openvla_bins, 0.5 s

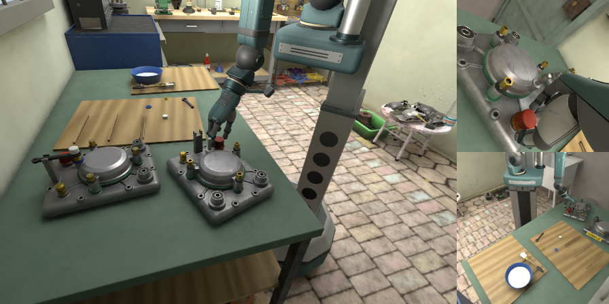R -26 -37 702, -12 77 63, -62 43 -65, 24, tips 15 20 124, 15 75 125, 7 44 69. Base. Camera 1251, 6 -81 -59

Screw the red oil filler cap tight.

126 108 117 128 129 129 65 128 128 128 128 127 128 128 128 130 128 128 128
